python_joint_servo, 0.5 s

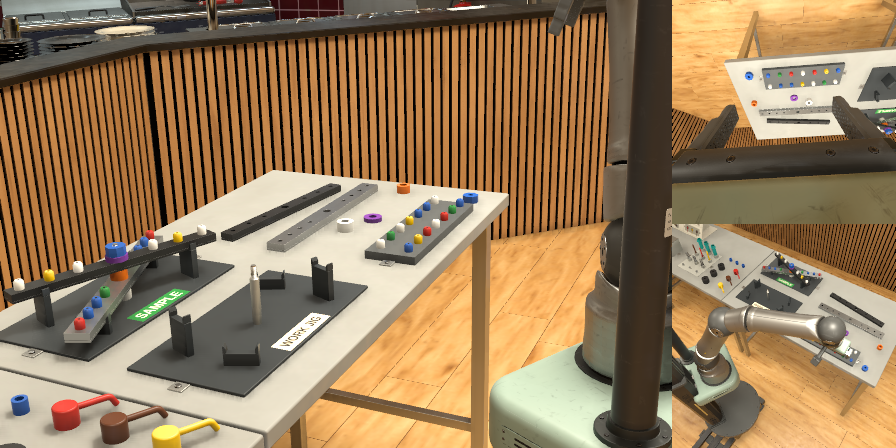R joints 43 21 -3 60 20 93 -72, 478 -329 1205, 30 16 -94, -48 88 0, 110. Torso joints 427. Base. Camera -646 965 1422, 78 -54 -33, -58 -81 -4
arm.servo_j([0.745, 0.366, -0.053, 1.040, 0.357, 1.631, -1.254])
arm.gripper.move(0.110)
torso.move(0.427)
base.move(0.000, 0.000, 0.000)

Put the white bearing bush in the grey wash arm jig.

arm.servo_j([0.746, 0.374, -0.051, 1.008, 0.357, 1.654, -1.245])
torso.move(0.409)
